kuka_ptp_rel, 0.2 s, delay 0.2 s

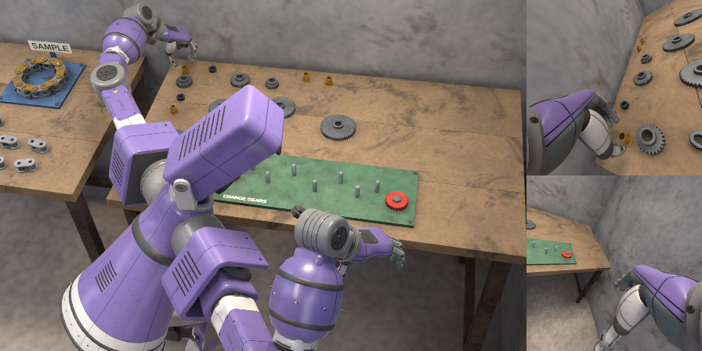R joints 83 104 9 118 112 -101 30, 320 -364 307, 0 0 -100, 100 0 0, 96, tips 15 -12 123, 21 106 124, 4 106 125, -13 107 122. L joints 105 95 -67 46 118 -70 -54, 367 722 53, 0 0 -100, -100 2 0, 35, tips 15 -22 124, 23 -72 125, 6 -72 125, -10 -40 66. Torso joints 293. Base. Camera -134 -956 1390, 27 61 -74, 88 -47 -6

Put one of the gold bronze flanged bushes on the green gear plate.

R: PTP_REL {A1 -0.05, A2 0.05, A3 0.05, A4 0.02, A5 0.04, A6 0.03, A7 0.02}
L: PTP_REL {A1 -1.63, A2 0.66, A3 -3.51, A4 0.91, A5 4.28, A6 3.29, A7 -1.31}
L: GRIP(25.2)
L: SET_thumb({thumb_x -0.1, thumb_y -7.8, thumb_z -0.1})
L: SET_index({index_x 0.0, index_y 7.2, index_z 0.0})
L: SET_middle({middle_x 0.0, middle_y 7.7, middle_z -0.1})
